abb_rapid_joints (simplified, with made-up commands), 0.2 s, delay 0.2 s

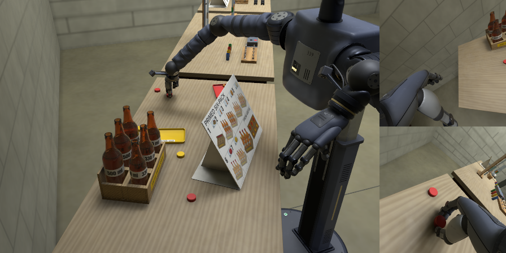R joints 69 68 -120 56 67 -51 115, 391 -729 14, 0 0 -100, -21 -98 0, 25, tips 15 28 124, 24 68 125, 5 67 124, -10 40 59, -21 40 54. L joints 0 74 36 126 79 -96 26, 403 412 400, 0 0 -100, -100 0 0, 96, tips 15 12 123, 21 -106 124, 4 -106 125, -13 -107 122, -28 -104 102. Torso joints 801. Base. Camera 848 918 903, -27 -79 -54, -94 34 -2
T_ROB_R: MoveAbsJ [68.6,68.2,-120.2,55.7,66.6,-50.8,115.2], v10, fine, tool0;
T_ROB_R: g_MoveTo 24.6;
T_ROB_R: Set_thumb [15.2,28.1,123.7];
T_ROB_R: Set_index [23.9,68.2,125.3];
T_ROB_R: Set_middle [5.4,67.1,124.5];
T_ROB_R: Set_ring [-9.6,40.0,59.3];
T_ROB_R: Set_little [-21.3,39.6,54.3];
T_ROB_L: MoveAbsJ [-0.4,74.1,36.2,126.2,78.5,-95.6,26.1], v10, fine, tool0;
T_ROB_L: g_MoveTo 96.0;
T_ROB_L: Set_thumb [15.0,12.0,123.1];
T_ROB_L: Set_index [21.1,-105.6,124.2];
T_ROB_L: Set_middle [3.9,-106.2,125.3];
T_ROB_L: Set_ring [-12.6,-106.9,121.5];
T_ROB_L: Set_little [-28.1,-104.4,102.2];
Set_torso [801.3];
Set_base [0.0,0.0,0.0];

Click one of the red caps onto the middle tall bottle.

T_ROB_R: MoveAbsJ [71.6,70.7,-119.6,59.8,64.1,-53.6,115.2], v100, fine, tool0;
T_ROB_R: g_MoveTo 10.0;
T_ROB_R: Set_thumb [18.0,52.5,114.4];
T_ROB_R: Set_index [21.9,52.3,120.3];
T_ROB_R: Set_middle [5.3,55.6,120.4];
T_ROB_R: Set_ring [-10.6,41.7,56.6];
T_ROB_R: Set_little [-21.5,41.5,50.9];
T_ROB_L: MoveAbsJ [-0.4,74.0,36.3,126.2,78.5,-95.7,26.0], v10, fine, tool0;
Set_base [0.1,0.0,0.0];
